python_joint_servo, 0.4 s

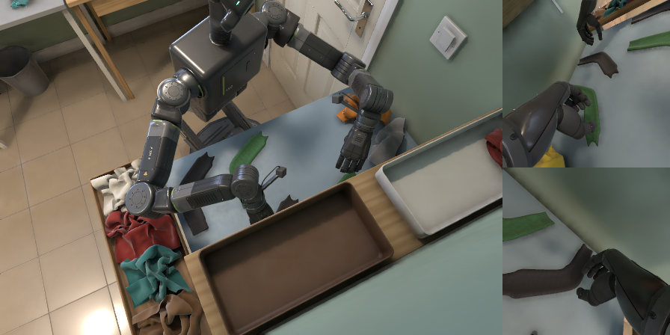R joints 79 58 -55 113 -126 93 -121, 532 -297 97, 0 0 -100, 97 -25 0, 30, tips 15 24 124, 21 70 125, 4 69 125, -12 70 122, -27 72 109. L joints 76 20 -42 87 75 -86 -17, 555 26 116, 2 -6 -100, -34 94 -7, 32, tips 15 -23 124, 21 -70 126, 4 -70 125, -12 -71 122, -28 -72 109. Torso joints 191. Base. Camera 651 -465 1043, -29 27 -92, 72 69 -3
right.servo_j([1.379, 1.018, -0.966, 1.978, -2.201, 1.619, -2.107])
right.gripper.move(0.030)
right.move_thumb(0.015, 0.024, 0.124)
right.move_index(0.021, 0.070, 0.125)
right.move_middle(0.004, 0.069, 0.125)
right.move_ring(-0.012, 0.070, 0.122)
right.move_little(-0.027, 0.072, 0.109)
left.servo_j([1.332, 0.346, -0.738, 1.527, 1.310, -1.509, -0.293])
left.gripper.move(0.032)
left.move_thumb(0.015, -0.023, 0.124)
left.move_index(0.021, -0.070, 0.126)
left.move_middle(0.004, -0.070, 0.125)
left.move_ring(-0.012, -0.071, 0.122)
left.move_little(-0.028, -0.072, 0.109)
torso.move(0.191)
base.move(0.000, 0.000, 0.000)

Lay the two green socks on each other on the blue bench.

right.servo_j([1.428, 0.755, -1.055, 1.716, -2.351, 1.637, -2.047])
right.move_thumb(0.015, 0.024, 0.125)
left.servo_j([1.331, 0.342, -0.724, 1.366, 1.391, -1.517, -0.553])
